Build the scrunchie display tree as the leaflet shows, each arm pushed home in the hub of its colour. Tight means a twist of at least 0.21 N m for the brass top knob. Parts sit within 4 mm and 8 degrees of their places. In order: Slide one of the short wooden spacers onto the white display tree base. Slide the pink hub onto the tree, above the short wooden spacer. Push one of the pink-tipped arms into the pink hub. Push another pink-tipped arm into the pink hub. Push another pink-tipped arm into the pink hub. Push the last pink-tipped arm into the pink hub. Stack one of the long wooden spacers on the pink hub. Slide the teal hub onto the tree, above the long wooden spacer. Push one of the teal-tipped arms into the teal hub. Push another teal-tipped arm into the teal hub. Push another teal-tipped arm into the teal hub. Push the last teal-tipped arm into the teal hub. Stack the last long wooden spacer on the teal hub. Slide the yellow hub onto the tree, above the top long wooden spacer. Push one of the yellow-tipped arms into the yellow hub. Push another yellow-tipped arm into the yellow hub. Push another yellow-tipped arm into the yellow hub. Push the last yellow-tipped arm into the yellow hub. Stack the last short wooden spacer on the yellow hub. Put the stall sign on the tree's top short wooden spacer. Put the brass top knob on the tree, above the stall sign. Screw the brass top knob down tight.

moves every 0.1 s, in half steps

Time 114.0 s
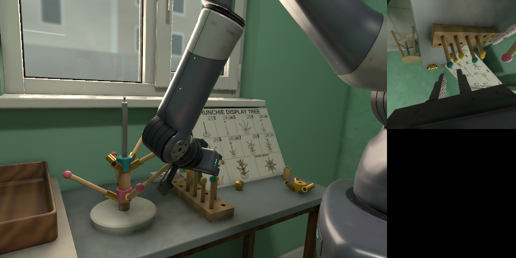C510 R512557409542550576412500548027e515448360

hold
hold
R505518507
R509540516
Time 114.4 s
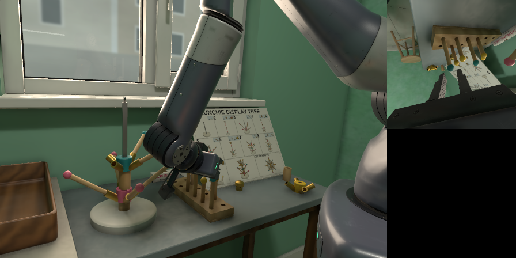C510 R513560410541550576412500548027e514449360

R512560523
R516570526
R514560522
R511540515
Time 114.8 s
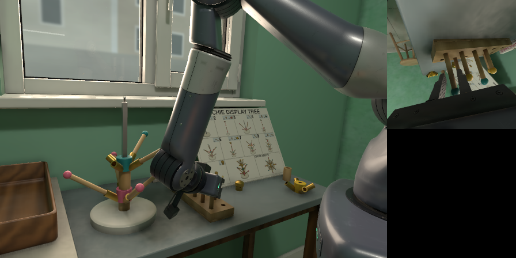C510 R516573415542550576412500548027e508460366

R505520507
hold
hold
hold
R502498499500500500473
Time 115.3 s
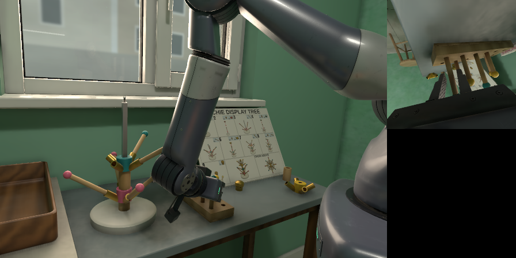C510 R516575415541550576412500548027e507463367

hold
hold
hold
hold
hold
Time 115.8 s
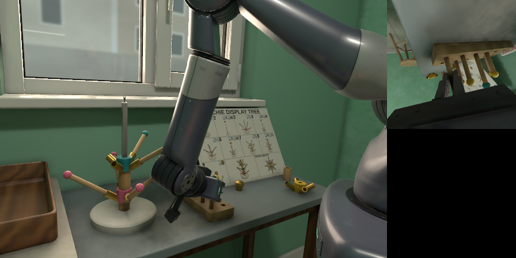C510 R516575415541550576412500548011e507463367

R501492502
R501478502
R502462499
R501448497497498497500
